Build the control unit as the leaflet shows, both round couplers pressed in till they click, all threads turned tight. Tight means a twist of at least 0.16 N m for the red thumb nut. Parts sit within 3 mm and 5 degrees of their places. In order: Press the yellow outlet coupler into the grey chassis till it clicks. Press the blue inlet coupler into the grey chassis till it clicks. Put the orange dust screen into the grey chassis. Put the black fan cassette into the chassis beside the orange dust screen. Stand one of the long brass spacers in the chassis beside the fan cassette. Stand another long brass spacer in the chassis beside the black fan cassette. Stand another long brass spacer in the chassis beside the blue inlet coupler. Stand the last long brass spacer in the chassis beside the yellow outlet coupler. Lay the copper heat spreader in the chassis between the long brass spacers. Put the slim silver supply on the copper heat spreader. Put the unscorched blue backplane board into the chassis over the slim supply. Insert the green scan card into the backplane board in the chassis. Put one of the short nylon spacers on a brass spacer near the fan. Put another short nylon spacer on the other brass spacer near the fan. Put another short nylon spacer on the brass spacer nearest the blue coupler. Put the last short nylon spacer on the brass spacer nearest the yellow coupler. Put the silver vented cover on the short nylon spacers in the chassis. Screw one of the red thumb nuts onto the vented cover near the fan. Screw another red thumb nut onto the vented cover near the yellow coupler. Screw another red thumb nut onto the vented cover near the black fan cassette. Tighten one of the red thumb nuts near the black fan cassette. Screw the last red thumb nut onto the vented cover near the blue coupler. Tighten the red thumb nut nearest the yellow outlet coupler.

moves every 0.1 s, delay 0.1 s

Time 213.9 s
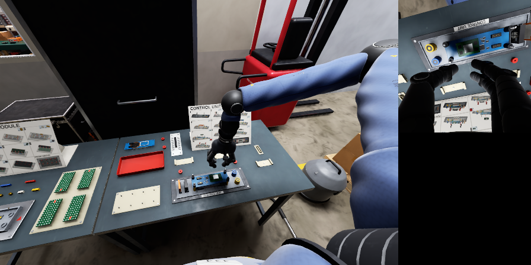C544 R518658363494600500401494511027t500474676i515524678m485524678e622533359 E488543

R453505544501495500500e454503523
R453505544501495500500e453504521
R452505545501494500500e450506520
R452506545501494500500e449507518
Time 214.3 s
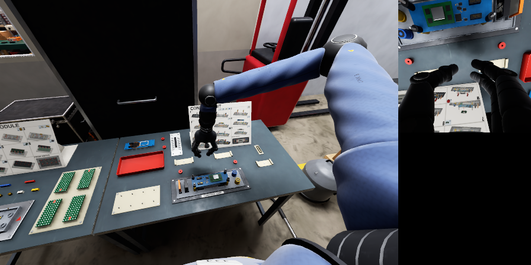C544 R496661385496600499400496502027t500474676i515524678m485524678e596533373 E488543

R452506545502494500500e450506515
R452506545502494500500e449505513
R452505545502494500500
R452505545502494500500
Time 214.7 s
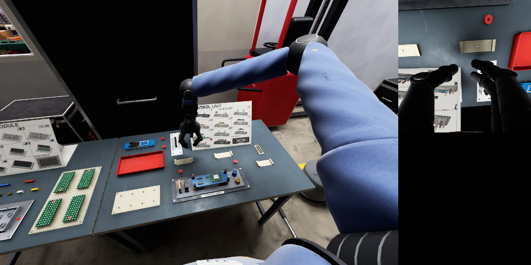C544 R479663402496600499400496494027t500474676i515524678m485524678e579533378 E488543

R455507542501495500500
R460508538501496500500e446511505
R468512531502496500500e456511503
R477515522502497500500e466512501
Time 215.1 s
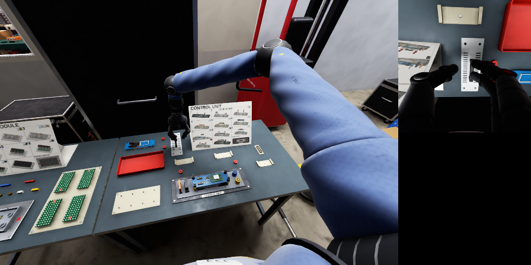C544 R461667420497600498401497486027t500474676i515524678m485524678e556538381 E488543

R488515511e481515501
R495510505e492513501
R500504501e496505500
R500503498e498505500
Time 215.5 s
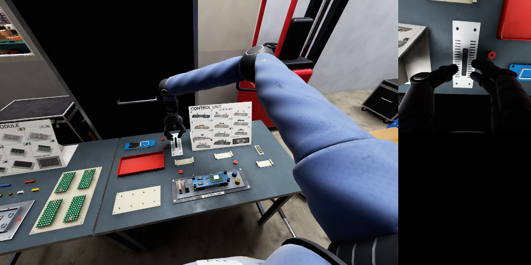C544 R455674427497600499401497484027t500474676i515524678m485524678e547543382 E488543

hold
R499497500501500500500
hold
R500500499
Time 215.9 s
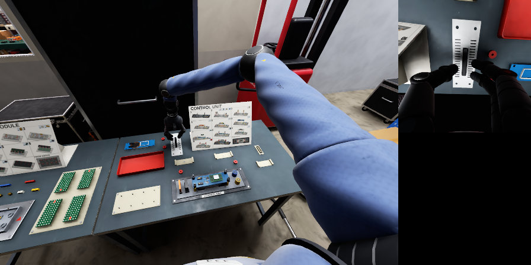C544 R455674427497600500401497484027t500474676i515524678m485524678e546542382 E488543

R500506499
R499513499500499500500
R498518499
R499518499
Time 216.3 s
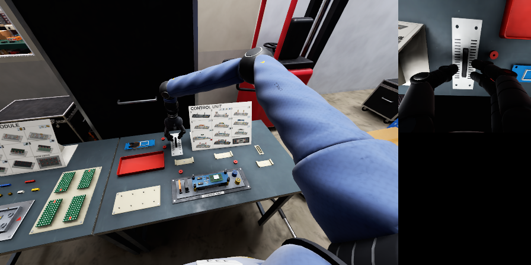C544 R455677427497600500401497483027t500474676i515524678m485524678e546544382 E488543

R499515499
R500511499
R499505499
hold
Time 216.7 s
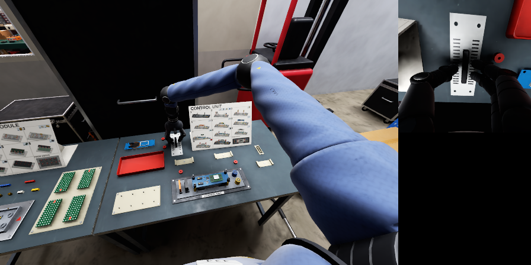C544 R455684427497600500402497483027t500474676i515524678m485524678e545549382 E488543

hold
Rt500504500i500495500m500496500
Rt500505500m500495500
Ri500495500
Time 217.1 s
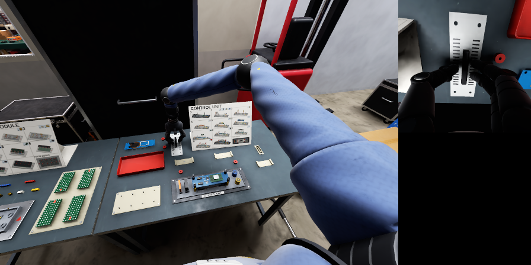C544 R455684427497600500402497483023t500476676i515522678m485522678e545549382 E488543

Rt500505500i500494500m500495500
Rt500505500i500495500m500495500
Rt500505500i500494500m500495500
Rt500505500i500500499m500499500
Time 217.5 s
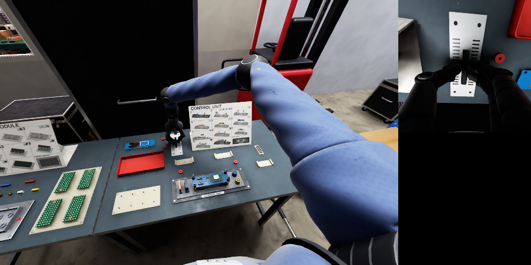C544 R455684427497600500402497483012t500482677i515517679m485517678e545549382 E488543

Rt500502499i500496498m500498499
Rt500506497i500493497m500495498
Rt500510495i500489496m500491496
hold
Rt500510496m500491497
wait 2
R500492499
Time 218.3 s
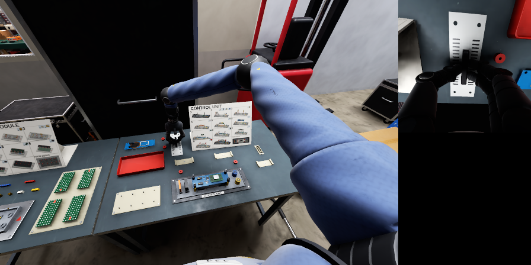C544 R455684427497600500402497483009t500484676i515515678m485515678e545549382 E488543

R501483498
R504470493500497500500e505479499
R509460486500492500500e515472499
R521460473500483499500e527470498
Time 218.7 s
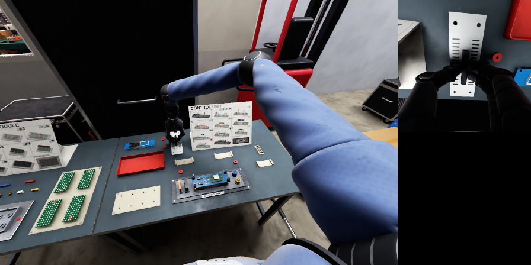C544 R456678426497600500402497481009t500484676i515515678m485515678e547544382 E488543

R532466461500475499500e538467496
R540478451499470499500e543472494
R542483449499468500500e544474492
R542487448498467500500
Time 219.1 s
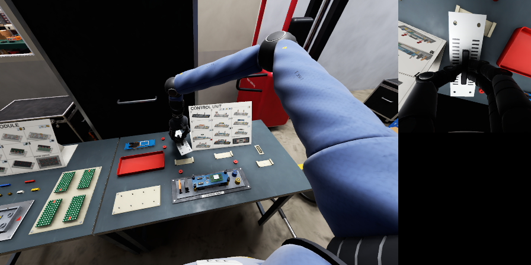C544 R467665412498600500413498451009t500484676i515515678m485515678e562530380 E488543

R542488448498467499500
R542487447499466499500e538481489
R542488447499466499500e537479487
R542487447499467499500e536482486
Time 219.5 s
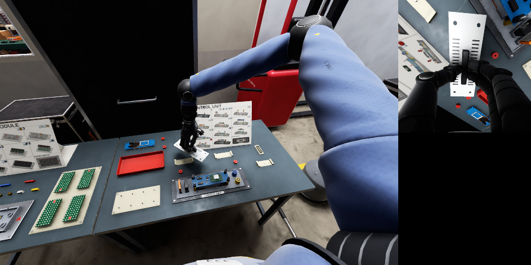C544 R484660391498600499445498417009t500484676i515515678m485515678e580521375 E488543

R542488447498467499500e536485485
R539488450499469499500e534487486
R536492454499471499500e531491487
R530499462499476499500e524497490
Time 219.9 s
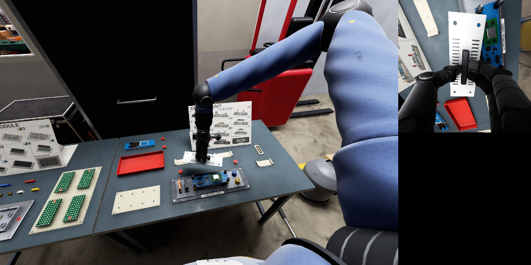C544 R503655367499600499494499400009t500484676i515515678m485515678e597512368 E488543

R522506472498482499500e522514495
R513509483499489499500e517523499
R505509492499495499500e512524502
R501505497
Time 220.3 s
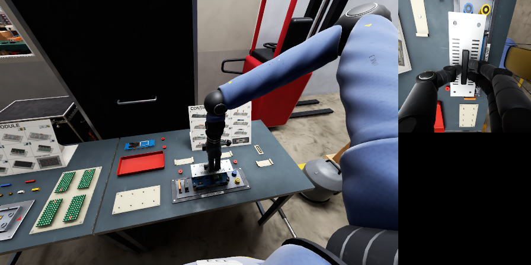C544 R510657357500600498516498401009t500484676i515515678m485515678e603516367 E488543

hold
hold
hold
R497500492
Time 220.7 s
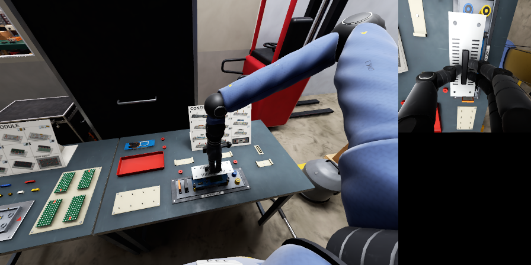C544 R511659357501600497517497401009t500484676i515515678m485515678e604520367 E488543

R495501485
R493502481
R493503481
R495505488
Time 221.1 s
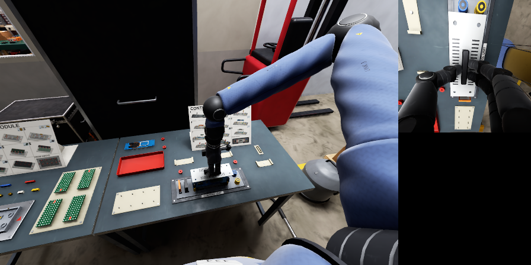C544 R509660352501600497517497401009t500484676i515515678m485515678e601521368 E488543

R498505495499500500500
R499507499
R500508499
R499507498e502505501
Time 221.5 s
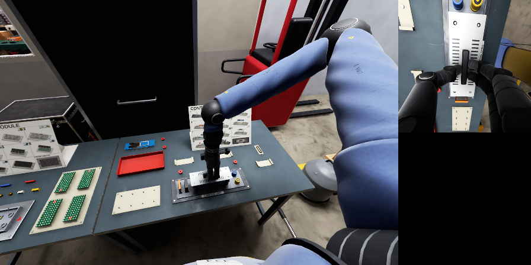C544 R508663349501600496517496402009t500484676i515515678m485515678e599524370 E488543

R499504499e502503500
R499501499e503502499
hold
R499499499
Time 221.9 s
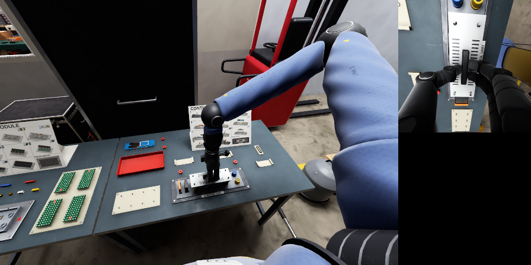C544 R508665349501600496517496402009t500484676i515515678m485515678e599525370 E488543

R499499499
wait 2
Rt500505498i500495499m500496499
Rt500499500i500499500m500499500
Rt500498500i500501500m500501500
Rt500498500i500503500m500503500
Rt500497500i500504500m500504500
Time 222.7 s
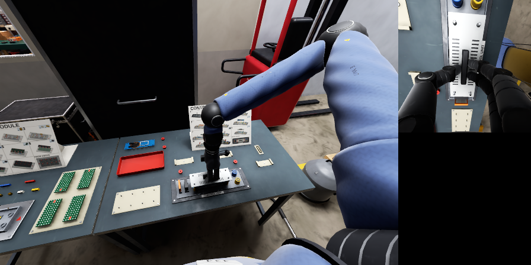C544 R508665349501600496517496402013t500482676i515516678m485516678e599525370 E488543

hold
hold
hold
Rt500499500
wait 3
R499492499
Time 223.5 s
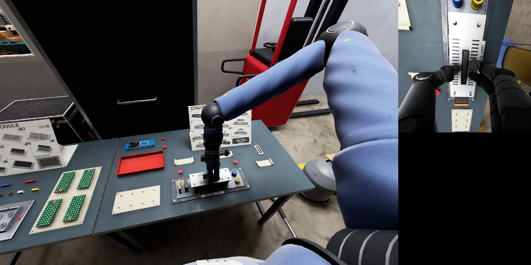C544 R508665349501600496517496402019t500478676i515520679m485520678e599525370 E488543

R498483499501499500500t500496500i500504500m500504500
R492474501501493500500
R484471504500484500500e491478498
R470480511500470500500t500499500e472480504
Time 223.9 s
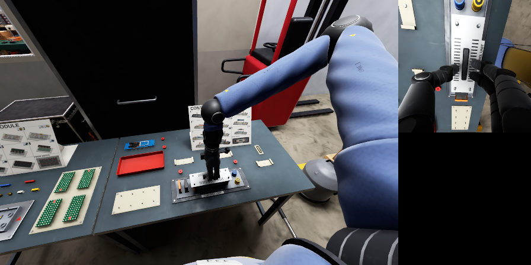C544 R507659350501600497521497402025t500475676i515523679m485523678e599520369 E488543

R459494516500459500500e459489510
R453505519501453500500
R453509519501452501500
R455510519501452501500e456503510
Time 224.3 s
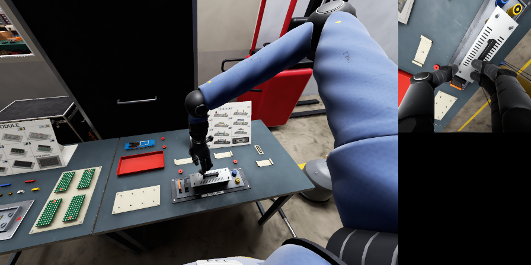C544 R492655357502600498568497427027t500474676i515524679m485524678e582514373 E488543

R456511518501453501500e456502508
R457516517501455502500e458506507
R462523515500460502500e463512506
R473526511501471501500e472516506
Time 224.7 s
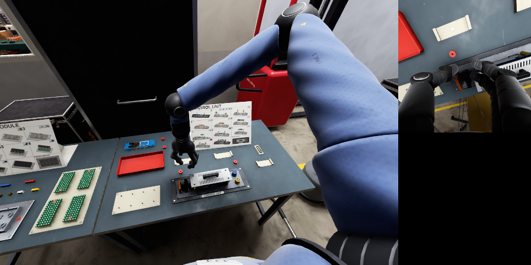C544 R474662365502600500599498486027t500474676i515524679m485524678e563516377 E488543

R483527506501482501500e481519505
R492520502501492501500
R498513500501497501500
hold
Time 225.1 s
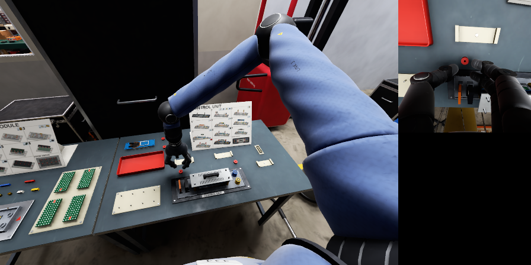C544 R466672369501600500599499516027t500474676i515524679m485524678e553521379 E488543

hold
R499499499
hold
hold
hold
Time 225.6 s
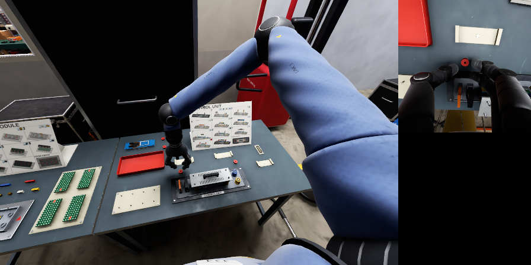C544 R466674369500600501599500517027t500474676i515524679m485524678e553523380 E488543

R499504498
R499510498
R498517498
R498521498
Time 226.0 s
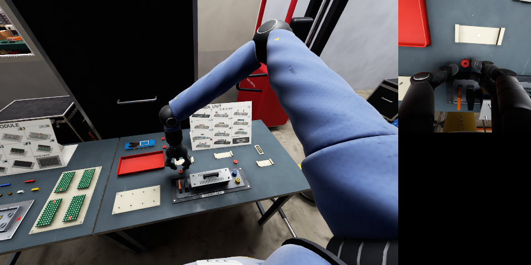C544 R466677369500600501599500517027t500474676i515524679m485524678e552524380 E488543

R499521498
R499517499e505524504
R499511499e508525503
R500508499e508522502
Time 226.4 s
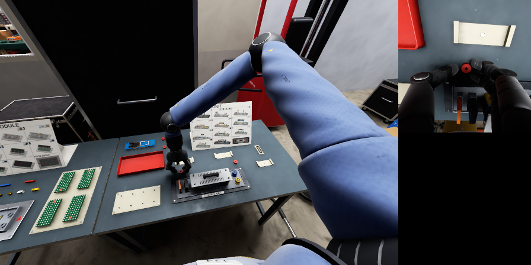C544 R466685368500600500599499517027t500474676i515524679m485524678e551533381 E488543

R500504499e505513501
R499500499
Rt500505500i500494500m500495500
hold
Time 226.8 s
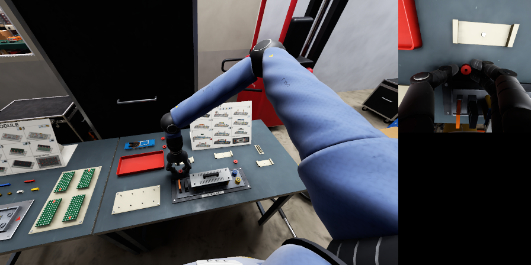C544 R466686368500600501599500517027t500475676i515524678m485524678e553537382 E488543

Ri500494500m500495500
Rt500505500i500494500m500494500
Ri500494500m500494500
Rt500499500i500494500m500494500
